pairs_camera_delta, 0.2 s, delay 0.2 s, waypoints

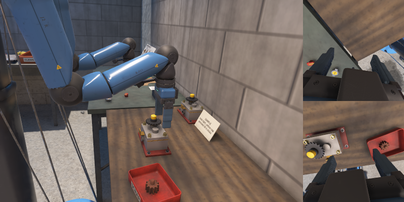R 40 62 759, -4 93 36, 22 36 -91, 94. L -128 -88 1178, -4 93 36, -53 28 -80, 94. Base. Camera 517, 4 -93 -36

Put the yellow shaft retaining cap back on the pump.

done
